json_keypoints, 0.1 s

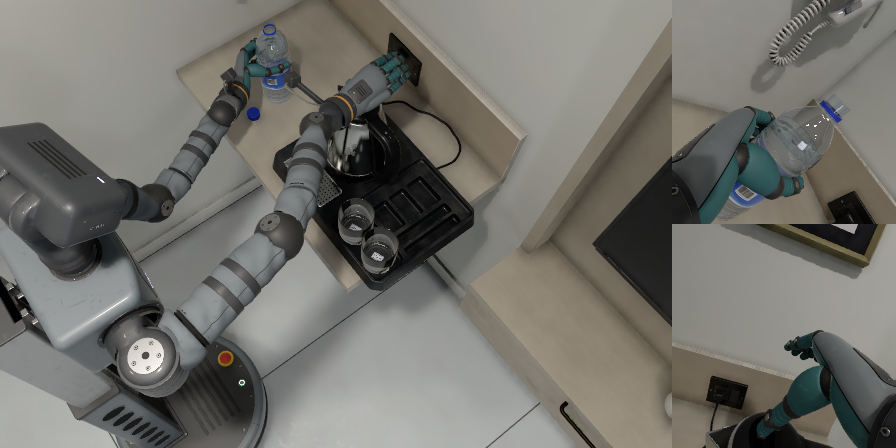R 719 107 1092, 60 36 -72, 79 -12 60, 96, tips 15 -14 122, 21 106 124, 4 106 125, -13 107 122, -28 104 102. L 648 375 952, 98 -12 -17, -12 -99 0, 63, tips 16 -10 125, 21 -88 126, 4 -89 125, -12 -92 121, -28 -91 108. Camera 147 -522 2193, 25 34 -91, 80 -60 0
{"right": {"points": [647.0, 64.2, 1178.0, 673.1, 114.5, 1057.3, 764.8, 100.0, 1126.9], "thumb": [15.3, -13.8, 122.3], "index": [21.1, 105.7, 124.2], "middle": [3.9, 106.3, 125.3], "ring": [-12.5, 106.7, 121.6], "little": [-28.2, 104.4, 102.2]}, "left": {"points": [530.2, 388.9, 972.7, 642.5, 333.3, 952.2, 652.6, 415.7, 952.1], "thumb": [15.6, -10.4, 124.7], "index": [21.0, -87.8, 125.5], "middle": [4.2, -89.1, 125.1], "ring": [-12.4, -91.5, 121.2], "little": [-27.6, -91.4, 108.4]}}

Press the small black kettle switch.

{"right": {"points": [653.0, 37.4, 1193.3, 674.4, 83.3, 1070.0, 768.8, 70.3, 1136.1], "thumb": [15.2, -13.2, 123.0], "index": [21.1, 105.6, 124.3], "ring": [-12.6, 106.7, 121.6]}, "left": {"points": [528.9, 387.8, 972.9, 642.0, 339.6, 952.4, 650.4, 406.8, 952.4], "thumb": [16.5, -39.2, 119.5], "index": [20.8, -71.4, 124.9], "middle": [4.2, -81.4, 124.4], "ring": [-12.4, -87.2, 121.3], "little": [-27.6, -89.4, 109.4]}}
